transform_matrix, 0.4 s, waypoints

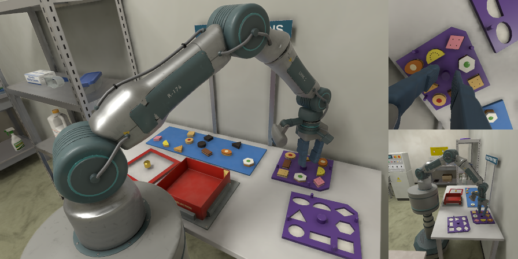R 539 -416 53, -2 2 -100, -56 83 2, 31. Base. Camera -234 -356 611, 80 37 -48, 36 -93 -11
matrix: -0.826 -0.563 -0.016 0.539 -0.563 0.826 0.016 -0.416 0.004 0.022 -1.000 0.053; gripper: 0.031
base: 0.000 0.000 0.000

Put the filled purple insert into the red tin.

matrix: -0.811 -0.584 -0.008 0.550 -0.584 0.811 0.002 -0.408 0.005 0.006 -1.000 0.051
